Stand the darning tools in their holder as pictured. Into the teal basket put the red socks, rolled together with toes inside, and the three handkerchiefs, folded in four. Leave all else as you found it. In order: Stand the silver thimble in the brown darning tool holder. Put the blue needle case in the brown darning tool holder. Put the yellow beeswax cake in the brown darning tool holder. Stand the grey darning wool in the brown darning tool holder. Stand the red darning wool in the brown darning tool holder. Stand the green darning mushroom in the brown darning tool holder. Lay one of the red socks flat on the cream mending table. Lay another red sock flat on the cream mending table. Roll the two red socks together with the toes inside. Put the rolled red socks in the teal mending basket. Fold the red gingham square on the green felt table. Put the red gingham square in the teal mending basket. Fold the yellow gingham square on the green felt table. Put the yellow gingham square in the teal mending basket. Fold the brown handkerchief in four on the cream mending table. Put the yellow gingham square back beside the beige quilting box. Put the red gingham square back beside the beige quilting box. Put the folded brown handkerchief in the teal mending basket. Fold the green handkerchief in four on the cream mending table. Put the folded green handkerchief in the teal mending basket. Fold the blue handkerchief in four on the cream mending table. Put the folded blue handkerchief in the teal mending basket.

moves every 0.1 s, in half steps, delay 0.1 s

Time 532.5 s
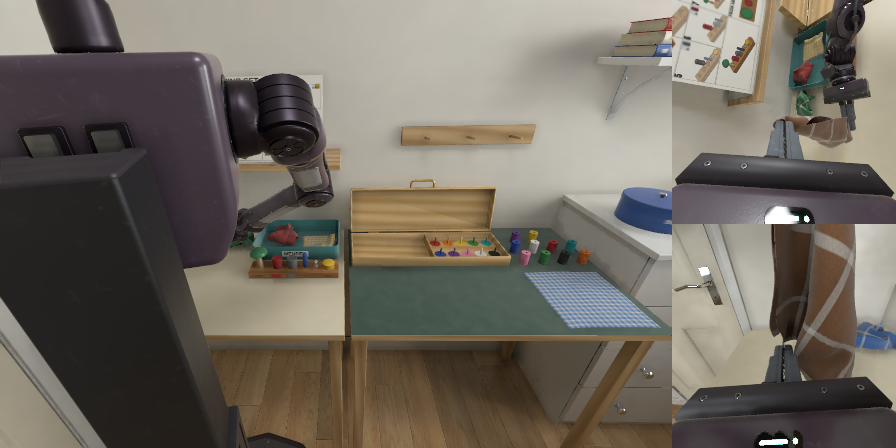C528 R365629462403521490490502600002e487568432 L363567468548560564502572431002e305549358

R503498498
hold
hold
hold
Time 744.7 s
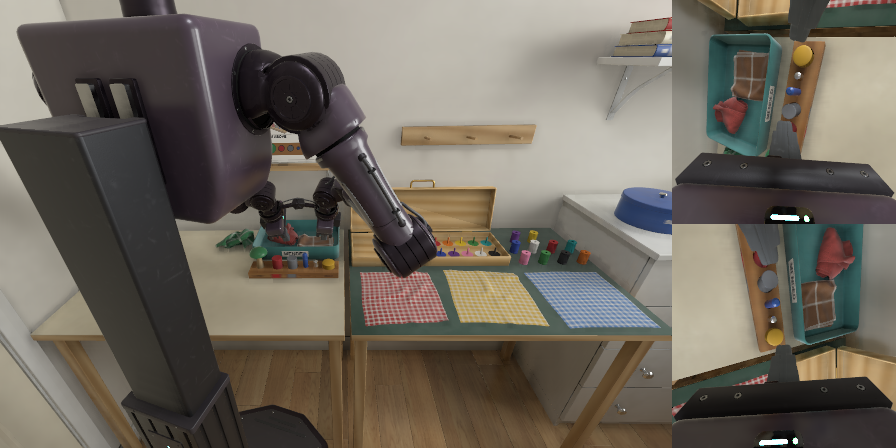C528 R486628469489590542503458591000e529571368 L456628468514589543509542410000e359574434

B474543559
B473545562
B475543559
R512502497 B479536549
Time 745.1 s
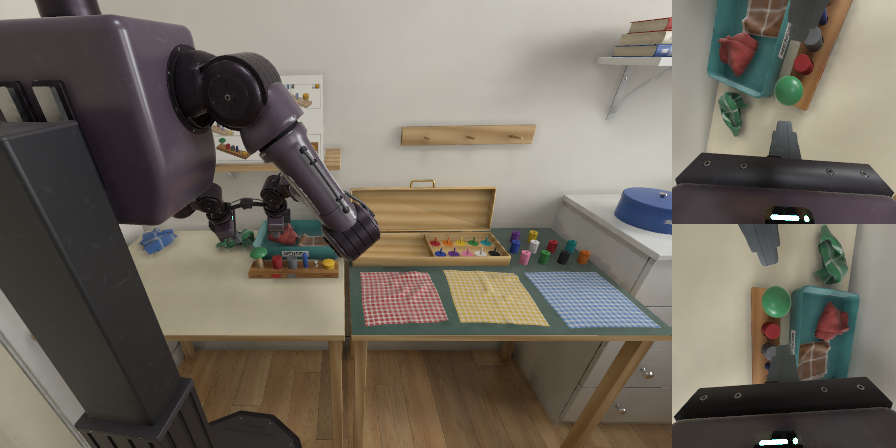C528 R443627471483590540486458589000e508571380 L414628465507589544526541413000e329574415

B485524534
B493511516
hold
hold
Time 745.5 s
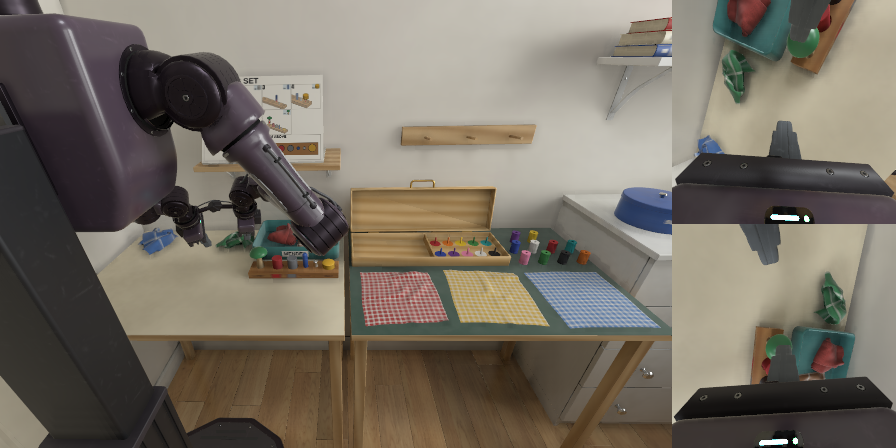C528 R426627469479590538478458588000e494571385 L397628461504589545533541415000e313574401

hold
hold
hold
hold
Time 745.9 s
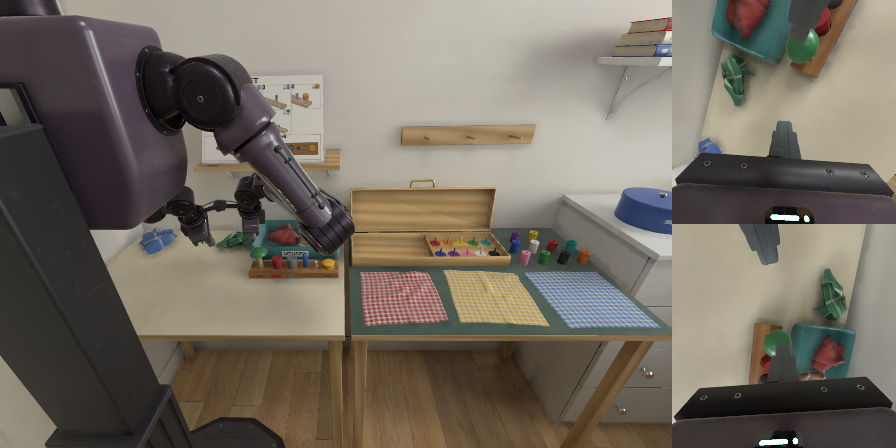C528 R428627470479590538479458588000e495571385 L399628462503589545533541415000e313574401

hold
hold
hold
hold
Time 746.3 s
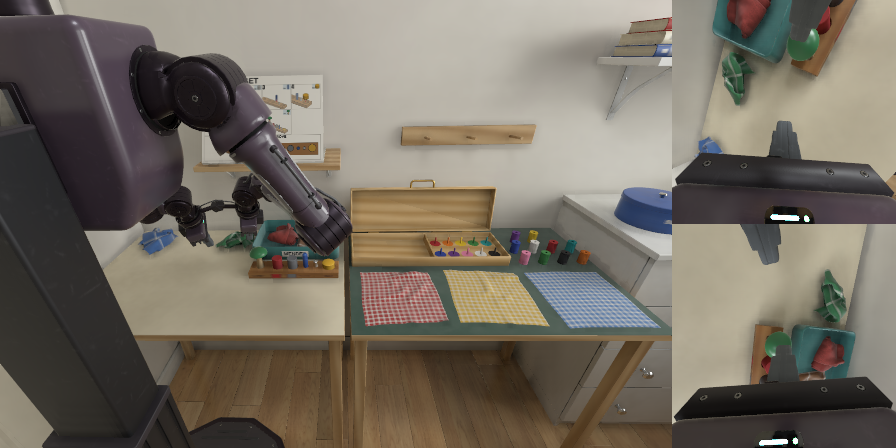C528 R427627470479590538479458588000e495571385 L398628462503589545533541415000e313574401

hold
R499498498500504504500
R503500501499508514500e512492497
R505498504499512522500e520486498
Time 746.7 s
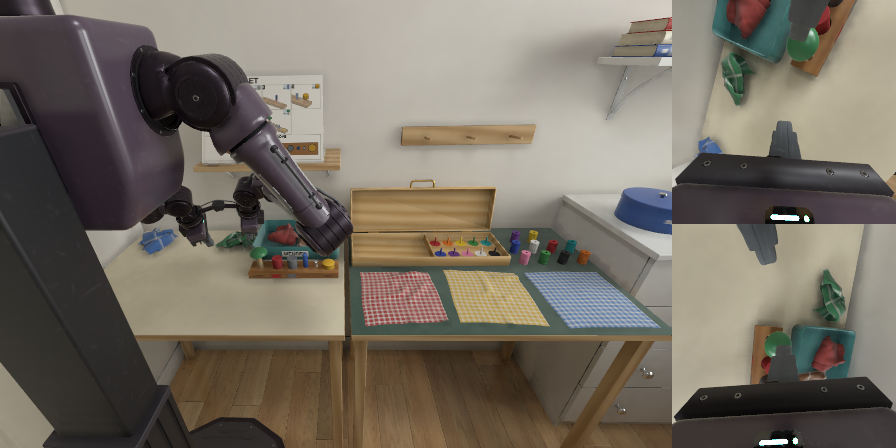C528 R427627470477589539482457589000e495571384 L398628461503589545533541415000e313574401

R510496508497516527500e525484495
R512490512497520534500e528480493
R514484512497520539500e533474490
R518476515498520543500e537470488
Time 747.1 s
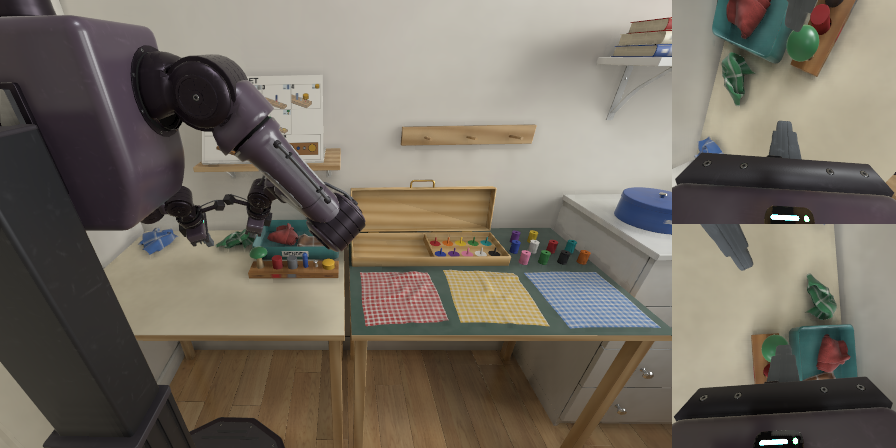C528 R429626473463583541503457590000e500567383 L398628462503589545533541415000e313574401

R521466516497522546500e538466489
R524456516495520547500e538462489
R524448516496516549500e537460492
R524442514498512548500e534460491
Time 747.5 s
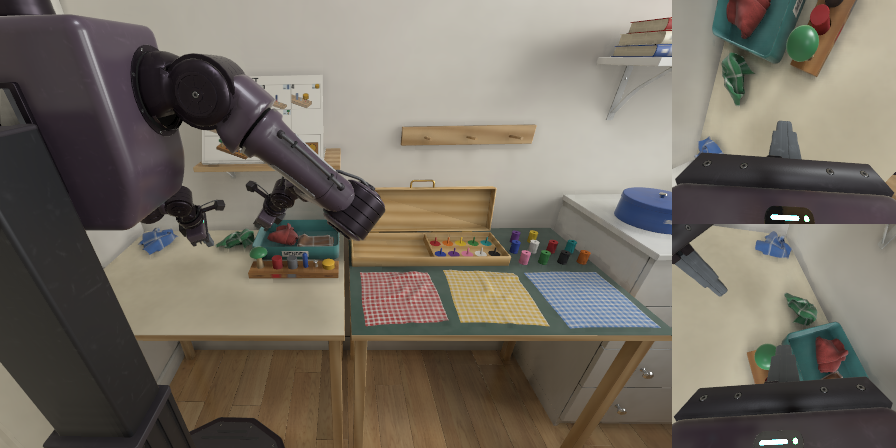C528 R434618477443568546531466589000e509560380 L398628461503589545533541415000e313574401

R523438507496508544500e531462493
R523436503497504541500e527462495
R521438499496500537500e524466497
R517442497496498533500e521470499
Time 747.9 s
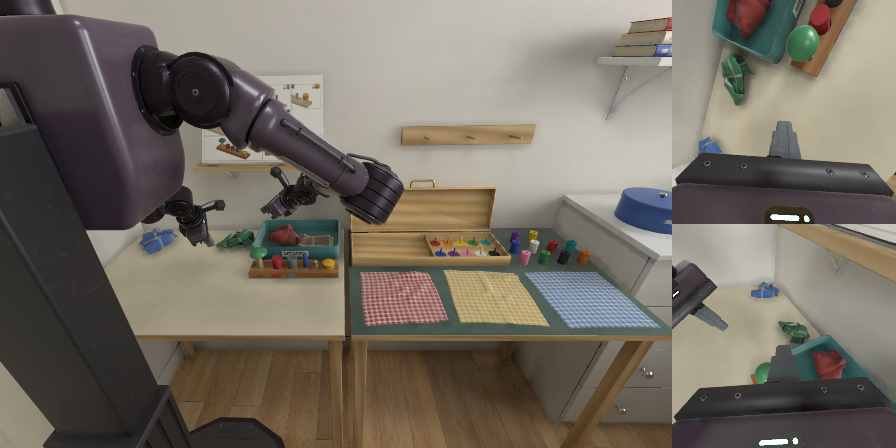C528 R440605479426548547544482588000e516550378 L398628462503589545533541415000e313574401

R513450495496498525500e514476501
R510460497497498518500e510482501
R504474495498496513500e506490503
R501486495
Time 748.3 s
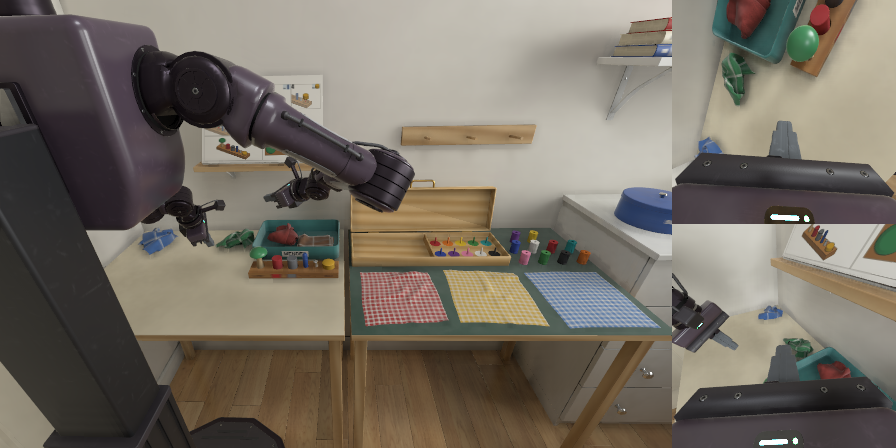C528 R443595478418536545545493589000e520544377 L398628461503589545533541415000e313574401

R498494497501500502500
hold
hold
hold
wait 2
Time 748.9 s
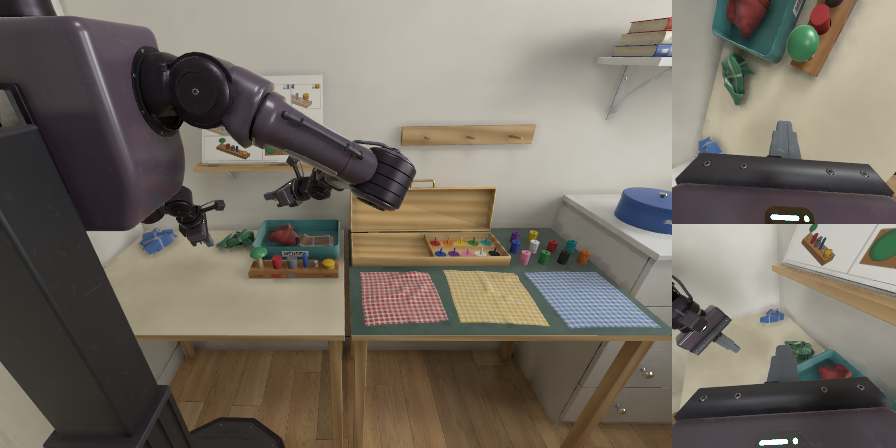C528 R443594478417534545545493589000e521544377 L398628462503589545533541415000e313574401

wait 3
L499500505501496497500
L501502518501490495500
L503506533504482491500e514498515
L504508546504476486500e516496523
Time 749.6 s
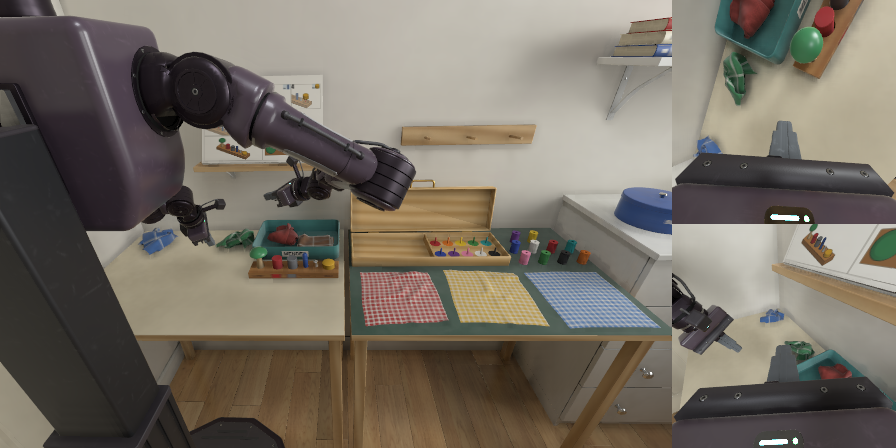C528 R443594478417534545545493589000e521544377 L398628463503589545536541416000e314575401

R497500499 L506508557502470480500e521498525
L505508564500464477500e525500527
L505508564499462475500e529498529
L505508564497458472500e530496531
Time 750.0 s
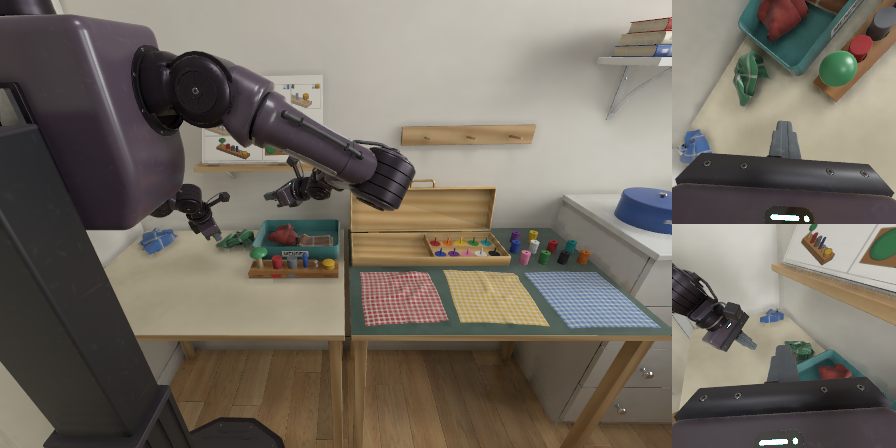C528 R443595478417534545545493589000e520544377 L400631476505588548559536428000e318574407

L506508561493456469500e531496533
L506508557492456470500e531494533
L505506548490458471500e530492531
L506504538488462472500e528490528
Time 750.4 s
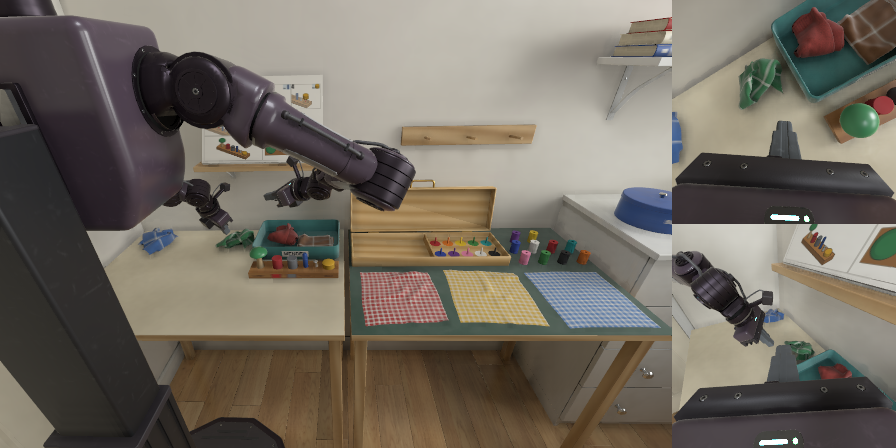C528 R443595478417534545545493589000e520544377 L402633490508588546585518451000e324573414

L506502529487466475500e524490525
L504500523488470479500e522492522
R498498497 L504500514491478484500e517494518
L501500506494486490500e512494512
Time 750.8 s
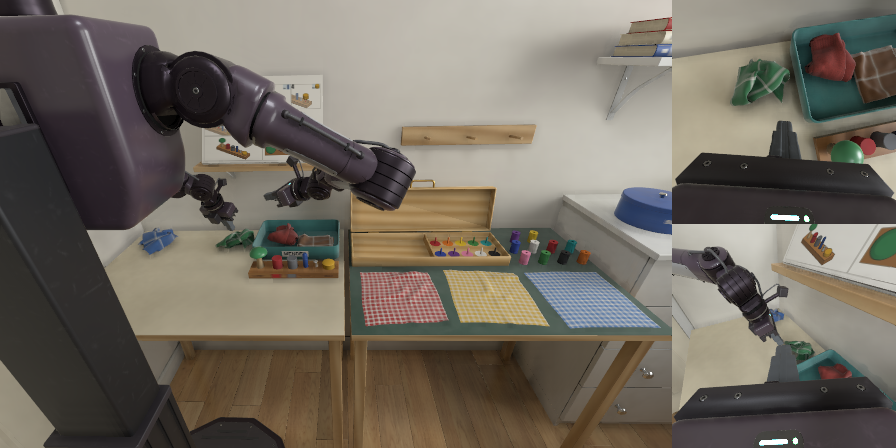C528 R443595478417534545545493589000e520544377 L403634498513590540597497475000e329571419

L499498503
hold
L499498498500500500500
hold
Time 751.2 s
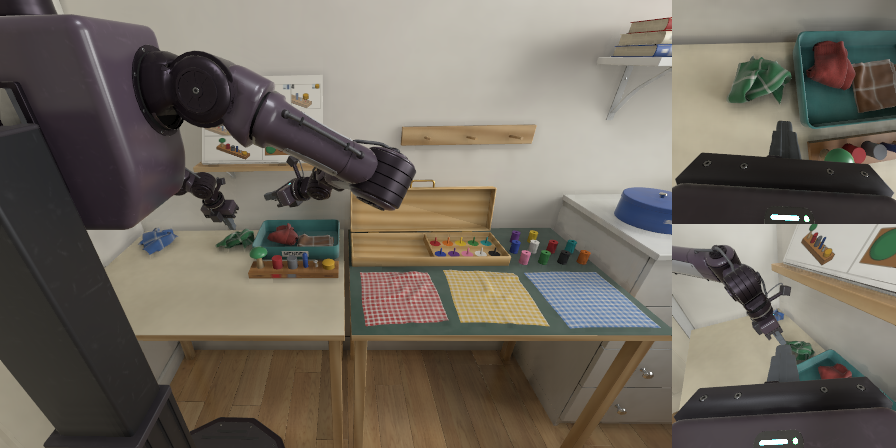C528 R443595478417534545545493589000e520543377 L404634499515591539598492481000e330570420

hold
R498502497 L496504498
R498516497e498522504 L496516498e502516503
R498532497e498538504 L496532498e502534503
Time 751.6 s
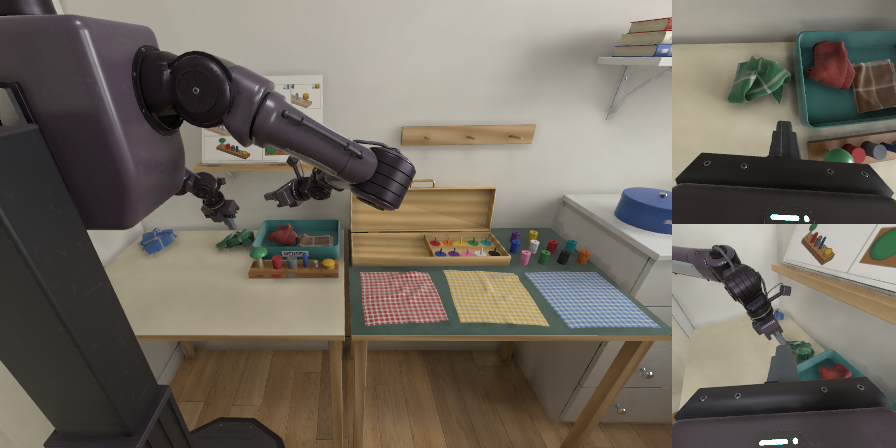C528 R443595478417534545545493589000e520544377 L404635499515591539598492481000e330570420

R499544498e499548505 L499544498e504542502
R499548498e497548506 L499548498e504540502
R497546499e496546505 L499546498e504540502
R496536498e498542504 L497536499e504538502
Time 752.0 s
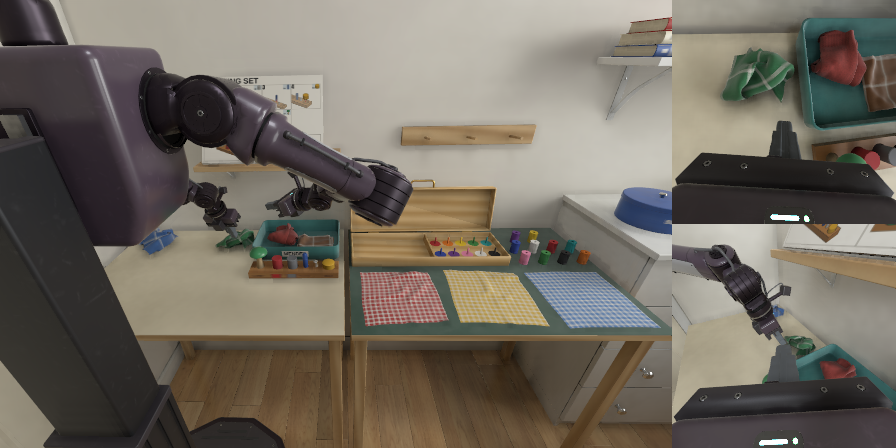C528 R444604478417534544545493589000e520553377 L404644499515591539598492481000e330578421

R498522497e501536502 L498524497e504538502
Le502522503
hold
hold
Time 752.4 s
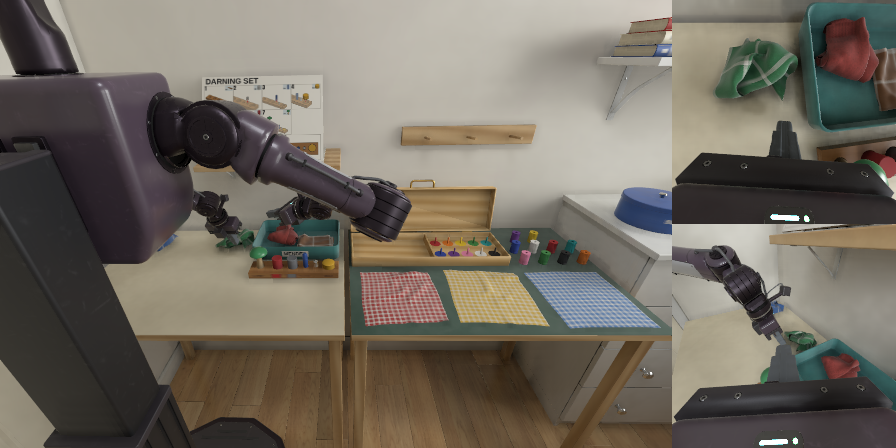C528 R443610478417534544545493589000e521559377 L404650499515591539598492481000e330586420

hold
hold
L499504505500500500534
L500508512
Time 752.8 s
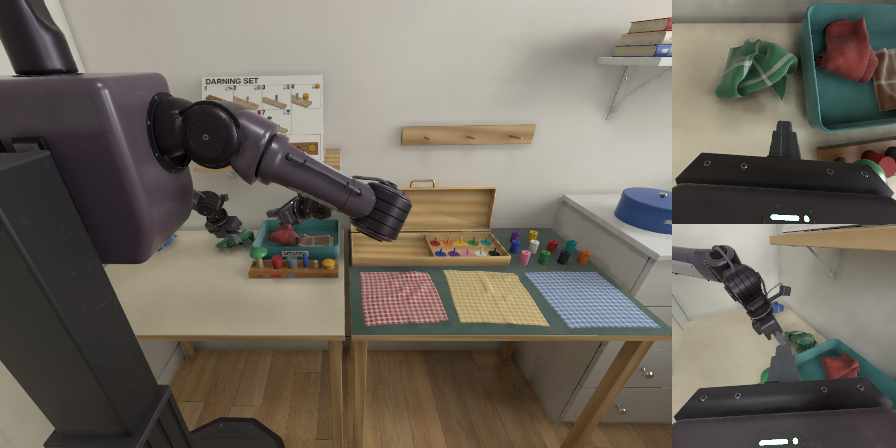C528 R443610478417534545545493589000e520559377 L404650499515591539598492481000e330586421

L500512516
L501516518
L501518521
L502518522
